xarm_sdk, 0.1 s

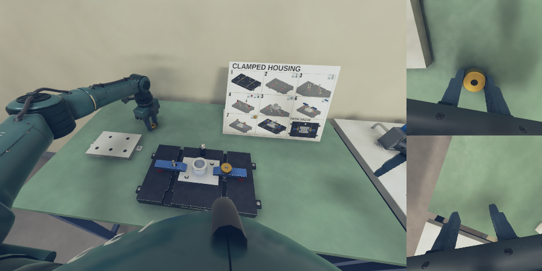R 318 -396 186, 0 1 -100, 78 63 1, 48. L 606 307 18, 0 1 -100, 97 -26 0, 33. Base. Head 7 46. Camera 109 9 494, 69 8 -72, 12 -99 0
right.set_servo_cartesian([317.5, -395.7, 185.7, 179.6, -0.3, 128.9])
right.set_gripper_position(369)
left.set_servo_cartesian([606.4, 307.0, 18.0, -179.7, -0.3, 75.0])
left.set_gripper_position(257)
base.move(0.0, 0.0, 0.0)
head.move(6.7, 45.8)

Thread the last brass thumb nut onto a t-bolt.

left.set_servo_cartesian([598.9, 302.0, 37.0, -179.7, -0.3, 75.0])
left.set_gripper_position(0)
base.move(-0.1, 0.2, 0.0)
head.move(6.9, 45.8)
